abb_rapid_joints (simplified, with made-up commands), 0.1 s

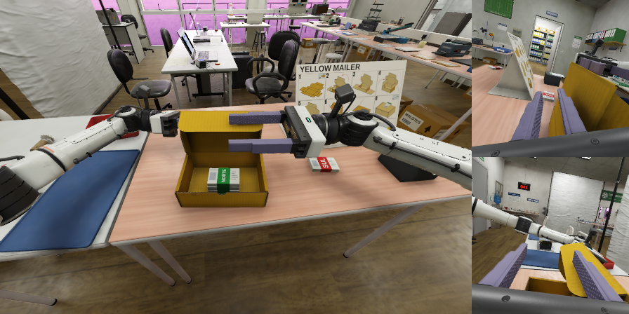R joints 72 52 -78 103 -13 41 -89, 451 4 1028, -2 100 -1, 100 2 0, 85. L joints 69 34 -73 55 -17 71 -73, 589 61 960, 0 -100 -3, -92 -1 38, 28. Torso joints 268. Base. Head 0 44. Camera 152 0 1240, 72 0 -70, 0 -100 0
T_ROB_R: MoveAbsJ [72.0,51.5,-77.7,102.8,-12.7,41.3,-88.6], v10, fine, tool0;
T_ROB_R: g_MoveTo 85.2;
T_ROB_L: MoveAbsJ [69.3,34.1,-72.9,55.2,-16.8,70.8,-72.7], v10, fine, tool0;
T_ROB_L: g_MoveTo 28.5;
Set_torso [267.6];
Set_base [0.0,0.0,0.0];
Set_head [0.1,44.1];

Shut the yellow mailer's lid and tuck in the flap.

T_ROB_R: MoveAbsJ [68.5,54.2,-77.4,108.3,-12.9,38.6,-90.3], v300, fine, tool0;
T_ROB_L: MoveAbsJ [70.4,35.4,-74.7,57.5,-17.7,70.5,-67.8], v100, fine, tool0;
T_ROB_L: g_MoveTo 65.5;
Set_base [0.1,-0.1,0.0];
